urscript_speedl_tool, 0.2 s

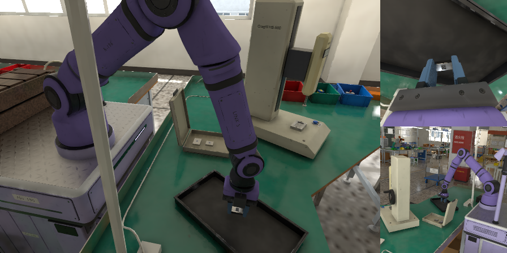R 145 557 452, -1 100 0, 97 0 -24, 34. Camera 614, 0 51 86, 100 0 0

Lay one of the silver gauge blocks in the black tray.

speedl(in_tool([0.000, 0.000, 0.023, 0.00, 0.00, 0.00]), a=5)
rq_move(255)
